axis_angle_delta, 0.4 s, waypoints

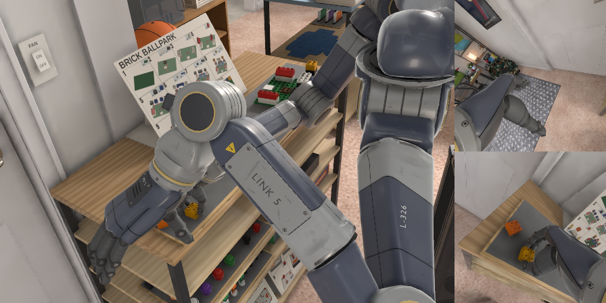R 493 73 28, 0 0 -100, 94 -34 0, 27, tips 15 24 124, 24 65 126, 7 67 125, -10 40 64, -21 39 58. L 402 411 296, 0 0 -100, -82 -57 0, 96, tips 15 12 123, 21 -106 124, 4 -106 125, -13 -107 122, -28 -104 102. Base. Camera 144 747 755, 27 -75 -60, -96 -28 -9

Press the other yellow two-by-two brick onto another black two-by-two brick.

right position: 0.0 -0.1 1.8; gripper: 1.1; thumb: 0.3 2.6 -0.8; index: -0.2 -1.4 -0.5; middle: -0.1 -1.1 -0.4; ring: 0.0 0.0 -0.4; little: 0.1 0.1 -0.3
left position: 0.0 0.0 0.0; rotation: 0.86 0.51 -0.02 0.1
base: 0.0 0.0 0.0
